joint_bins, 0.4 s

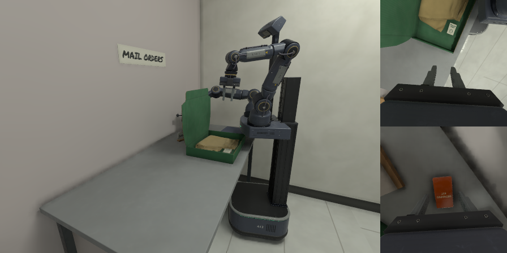R joints 5 81 20 41 -43 61 -20, 677 -137 40, 6 6 -100, 63 -78 0, 73. L joints 4 -16 -15 106 -21 78 -107, 285 400 402, 9 0 -100, -100 -1 -9, 35. Torso joints 585. Base. Camera 281 1443 520, 21 -94 -27, -98 -21 -2

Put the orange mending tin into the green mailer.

128 136 127 122 128 125 126 169 128 128 128 128 128 128 128 81 128 128 128 128
